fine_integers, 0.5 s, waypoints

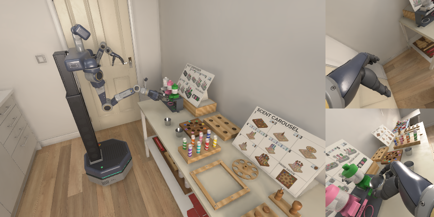R 599 -303 170, 90 11 -43, 12 -99 0, 32, tips 15 14 124, 15 78 126, 6 45 63, -10 43 56, -22 42 50. L 352 368 325, 0 0 -100, -100 0 0, 96, tips 15 12 123, 21 -106 124, 4 -106 125, -13 -107 122, -28 -104 102. Base. Camera 86 -1486 803, 33 79 -51, 91 -41 -4
59860,-30291,17019,-25992,-1538,-16455,3204,1477,1418,12431,1459,7793,12553,625,4451,6303,-1014,4343,5550,-2189,4181,5031,35199,36840,32509,22193,-22191,-2,9600,1503,1200,12308,2111,-10567,12423,400,-10621,12530,-1255,-10690,12154,-2815,-10437,10222,0,0,0

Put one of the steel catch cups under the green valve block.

59595,-28234,7634,-27200,2220,-17235,1687,1584,2873,12236,1686,6453,12354,627,4455,6299,-1027,4371,5529,-2148,4181,5031,35205,36836,32511,22197,-22196,-19,9600,1503,1200,12308,2111,-10567,12423,400,-10621,12530,-1255,-10690,12154,-2815,-10437,10222,3,1,0
